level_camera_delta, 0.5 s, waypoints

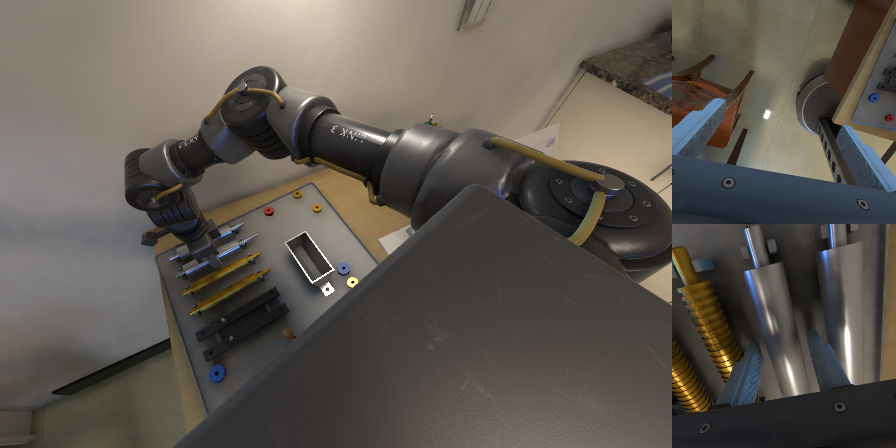R -311 641 335, 0 100 1, -55 0 84, 44. L -545 275 -64, 0 100 0, 85 0 53, 110. Base. Head -42 56. Camera 671, 0 83 56, 100 0 0

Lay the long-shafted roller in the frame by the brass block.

R500500501500500500456 L500500500 B500500500
